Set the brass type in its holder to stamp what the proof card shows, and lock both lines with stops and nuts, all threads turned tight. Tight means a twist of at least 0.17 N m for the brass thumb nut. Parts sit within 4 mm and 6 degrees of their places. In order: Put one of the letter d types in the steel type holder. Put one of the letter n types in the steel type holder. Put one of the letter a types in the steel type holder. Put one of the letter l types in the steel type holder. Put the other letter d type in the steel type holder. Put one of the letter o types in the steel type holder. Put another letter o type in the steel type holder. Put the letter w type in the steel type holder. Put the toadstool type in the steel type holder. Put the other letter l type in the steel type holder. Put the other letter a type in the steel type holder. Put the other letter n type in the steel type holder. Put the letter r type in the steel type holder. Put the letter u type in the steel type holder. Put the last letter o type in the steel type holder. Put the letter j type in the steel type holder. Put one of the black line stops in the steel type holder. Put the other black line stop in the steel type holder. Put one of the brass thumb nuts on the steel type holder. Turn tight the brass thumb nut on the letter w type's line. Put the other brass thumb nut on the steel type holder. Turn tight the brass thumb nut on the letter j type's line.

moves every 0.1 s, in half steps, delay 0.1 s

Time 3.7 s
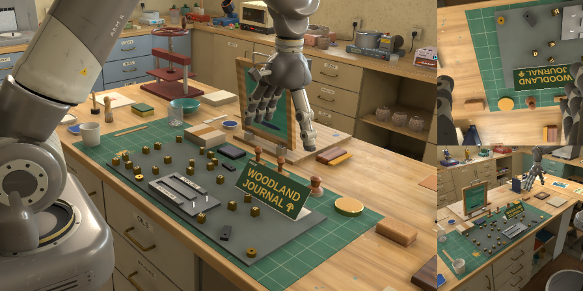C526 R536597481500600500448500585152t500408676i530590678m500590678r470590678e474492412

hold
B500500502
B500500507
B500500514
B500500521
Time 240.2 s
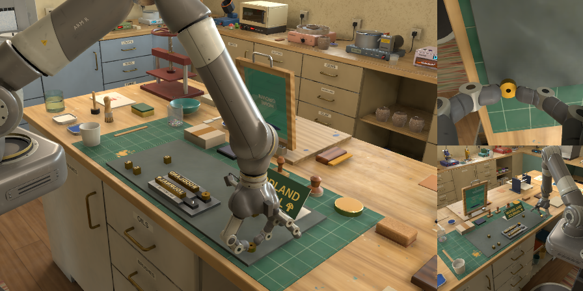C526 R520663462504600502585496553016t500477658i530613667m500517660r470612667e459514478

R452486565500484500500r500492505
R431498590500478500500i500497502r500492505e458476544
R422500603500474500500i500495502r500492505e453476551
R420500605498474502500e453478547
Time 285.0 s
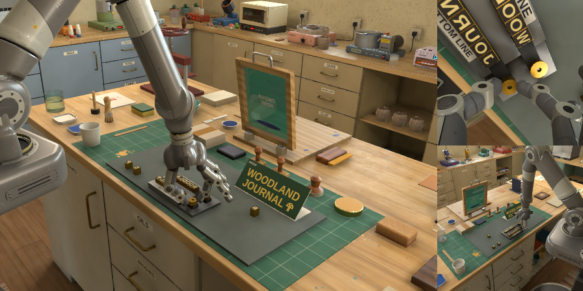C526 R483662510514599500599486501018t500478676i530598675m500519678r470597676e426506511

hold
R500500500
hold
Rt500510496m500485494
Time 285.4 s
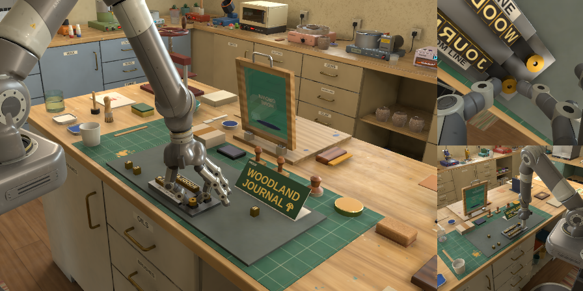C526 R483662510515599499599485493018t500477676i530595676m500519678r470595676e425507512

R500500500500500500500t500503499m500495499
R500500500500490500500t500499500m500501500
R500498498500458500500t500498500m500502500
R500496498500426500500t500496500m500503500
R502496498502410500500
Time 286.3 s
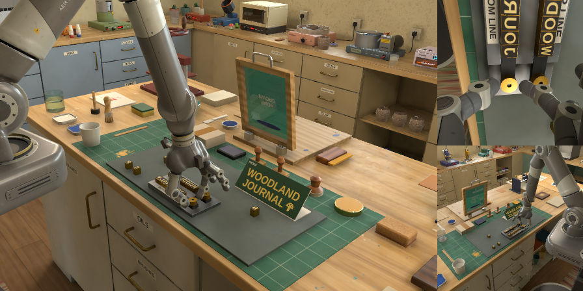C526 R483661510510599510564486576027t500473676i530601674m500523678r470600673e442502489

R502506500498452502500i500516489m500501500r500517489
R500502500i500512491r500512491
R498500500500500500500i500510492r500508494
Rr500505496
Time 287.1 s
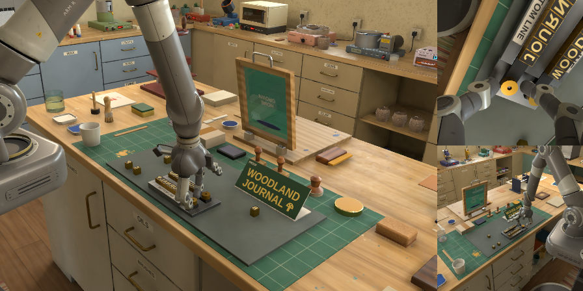C526 R483663510505599511537488592025t500475676i530622660m500522678r470624657e444503487

Rt500500499m500498500
Rt500506498i500502498m500491497r500498502
Rt500513495i500499501m500481492r500493506
Rt500519492i500495504m500472487
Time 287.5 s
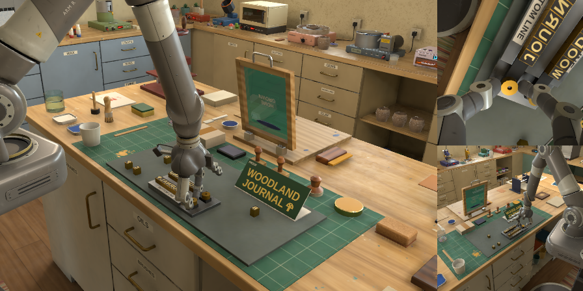C526 R483663510505599511537488592020t500476676i530620661m500519678r470623659e444503487

Ri500493506r500492506
R500498500500510500500t500518493i500492506r500492506
R500498500500536500500i500493505r500492506
R500498500500564500500i500495503r500492505
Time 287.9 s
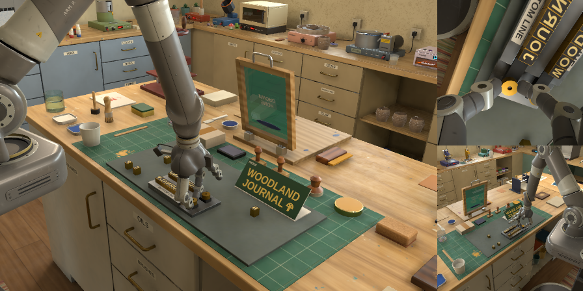C526 R483663510506599510549488587018t500478675i530610669m500519677r470613666e443503489

R500498500500590500500i500499501r500492505
R500498500500600500500i500501499r500492505
R500498502500588500500r500492505
R500498502500564498500r500492504
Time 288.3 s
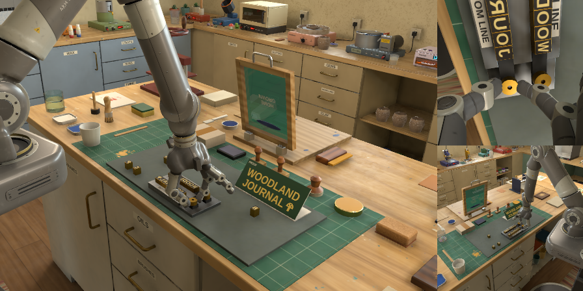C526 R483663510511599505592488537017t500478675i530604673m500518677r470603673e434504501

R502498500500534498500
hold
Ri500505497r500496501
hold
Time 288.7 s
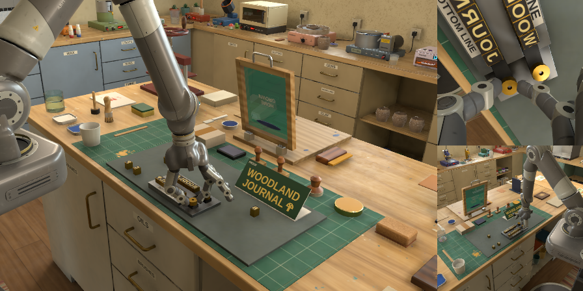C526 R483663510512599503596488523018t500478675i530603673m500519678r470597675e432505504

R500498500500506500500
R500498500500530500500
R502500500500546500500
R500498502500532500500
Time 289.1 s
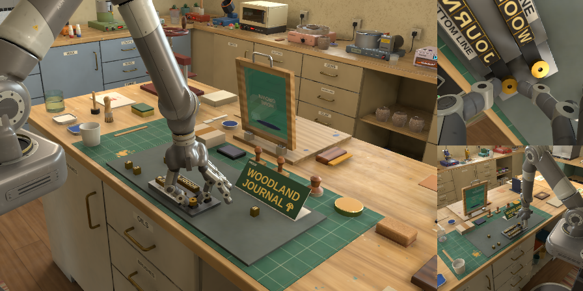C526 R483663509512599501599488506017t500478675i530608671m500518677r470594676e429506509

R500498506
hold
hold
R500500500500500500500
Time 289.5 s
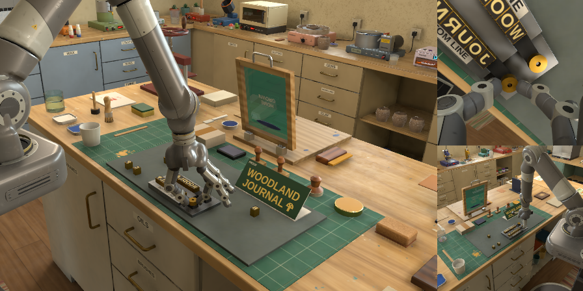C526 R483663509512599500599488501017t500478675i530608671m500518677r470594676e428507510

hold
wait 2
R500500500
hold
hold
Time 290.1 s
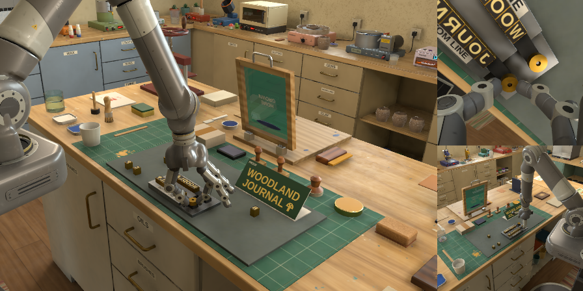C526 R483663509512599500599488501017t500478675i530608671m500518677r470594676e428507510

hold
Rt500517494m500477490
R500500504t500508498m500488496
R500498508t500499500m500499500
R500498508500500498500t500498500m500501500
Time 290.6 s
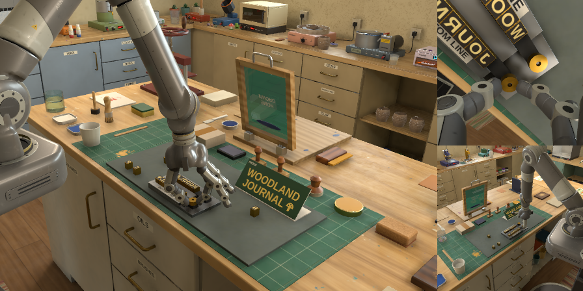C526 R483662509512599500599488501018t500477676i530608671m500518678r470594676e428507510

R500498506t500498499m500502499
R500486504t500497499m500503499
R500468502t500492500i500506496m500510500r500510495
R500430500t500481500i500507495m500519501r500516491
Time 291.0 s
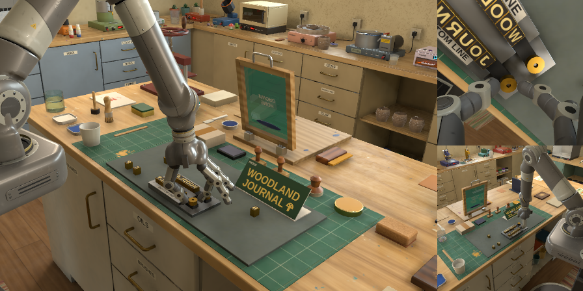C526 R483659510513599500599487501027t500472675i530609670m500523677r470596675e425505510

R498400506500504502500t500476501m500525501r500521488
R504404534500526506500t500479500i500511491m500523500r500516490
R514426567501546510500r500511493
R519460583499554512500i500509492r500509493
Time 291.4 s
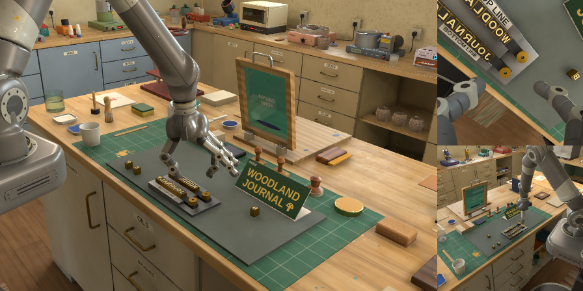C526 R484640517509600500598491483076t500450676i530617664m500549678r470617663e410500511

R516486577501552510500i500508493r500507494
R509498550502534506500i500508493r500505496
R503500520i500503497
Ri500503497
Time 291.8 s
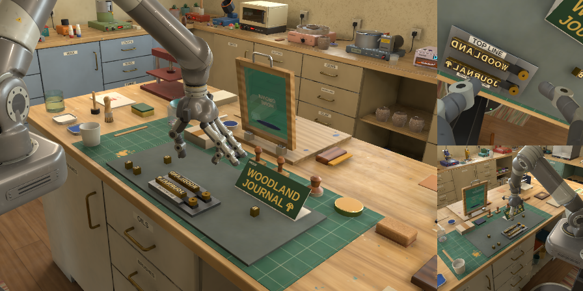C526 R486638529504600498591496458081t500447676i530623658m500551678r470625657e408506519

hold
R500500500500500502500
hold
R500500500500500500500
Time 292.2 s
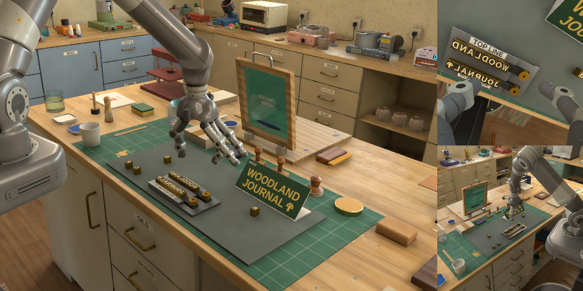C526 R486638528503600499591497458081t500447676i530624657m500551678r470625657e409506519

hold
hold
hold
hold
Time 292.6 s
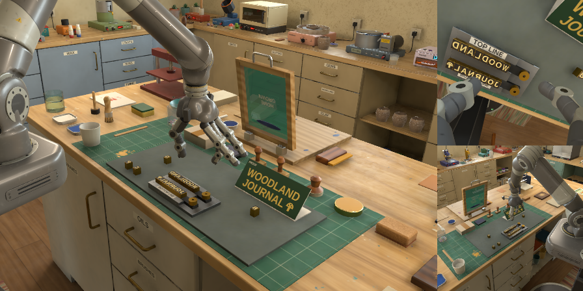C526 R486638529503600499591497458081t500447676i530624657m500551678r470625657e409506519

hold
hold
hold
hold
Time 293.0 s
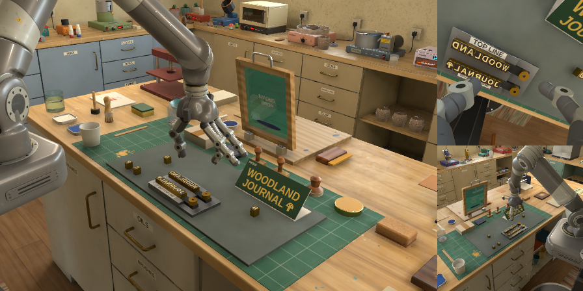C526 R486638529503600499591497458081t500447676i530624657m500551678r470625657e409506519

hold
hold
hold
hold
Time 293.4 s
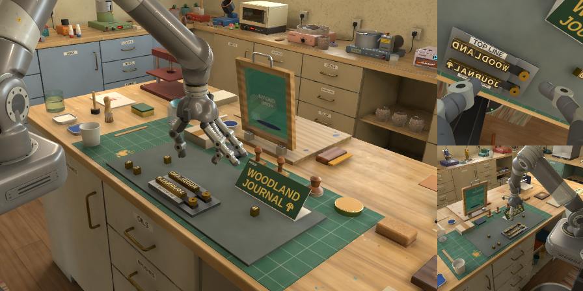C526 R486638529503600499591497458081t500447676i530624657m500551678r470625657e409506519

done
